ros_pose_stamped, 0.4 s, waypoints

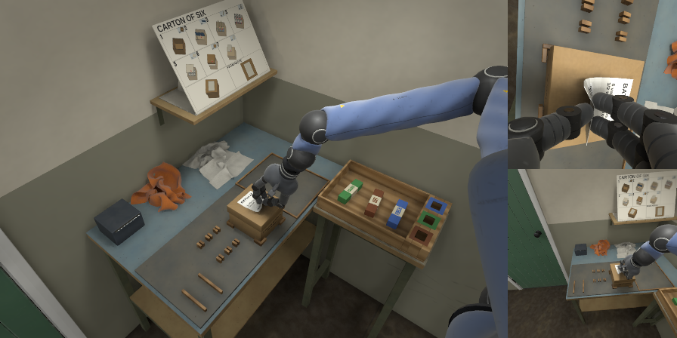R 751 -304 155, 40 15 -90, 85 31 43, 0, tips 0 -10 175, 15 9 177, -15 7 178. Base. Camera 147 194 988, 60 -45 -67, -60 -80 0
pose: {position: {x: 0.7511, y: -0.3044, z: 0.1553}, orientation: {x: 0.560, y: 0.799, z: 0.179, w: 0.125}}
gripper: {position: 0.0000}
thumb: {thumb_x: 0.0000, thumb_y: -0.0101, thumb_z: 0.1754}
index: {index_x: 0.0152, index_y: 0.0086, index_z: 0.1770}
middle: {middle_x: -0.0152, middle_y: 0.0071, middle_z: 0.1776}
base: {forward: 0.0000, left: 0.0000, turn_left: 0.000}

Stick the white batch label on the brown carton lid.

pose: {position: {x: 0.7543, y: -0.3030, z: 0.1530}, orientation: {x: 0.559, y: 0.809, z: 0.148, w: 0.103}}
gripper: {position: 0.0008}
thumb: {thumb_x: 0.0000, thumb_y: -0.0046, thumb_z: 0.1733}
index: {index_x: 0.0152, index_y: 0.0033, index_z: 0.1747}
middle: {middle_x: -0.0152, middle_y: 0.0033, middle_z: 0.1756}
base: {forward: 0.0001, left: 0.0000, turn_left: 0.001}
